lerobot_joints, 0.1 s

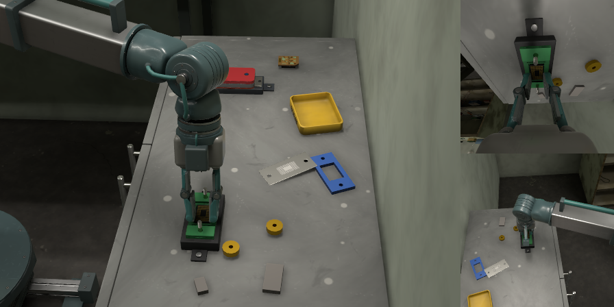R joints 33 88 140 178 -14 -82 -112, 693 -482 844, -4 -25 -97, 99 -16 0, 23. Torso joints 601. Base. Camera 697 -1208 1566, 4 76 -64, 100 -8 -3
{"j1.pos": 33.1, "j2.pos": 88.0, "j3.pos": 139.9, "j4.pos": 178.3, "j5.pos": -13.7, "j6.pos": -82.0, "j7.pos": -112.4, "grip.pos": 24, "t1.pos": 600.6, "forward.pos": 0.0, "left.pos": 0.0, "turn_left.pos": 0.0}

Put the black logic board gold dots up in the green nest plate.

{"j1.pos": 33.1, "j2.pos": 87.9, "j3.pos": 139.9, "j4.pos": 178.3, "j5.pos": -13.7, "j6.pos": -81.9, "j7.pos": -112.4, "grip.pos": 39, "t1.pos": 600.5, "forward.pos": -0.1, "left.pos": 0.0, "turn_left.pos": 0.0}
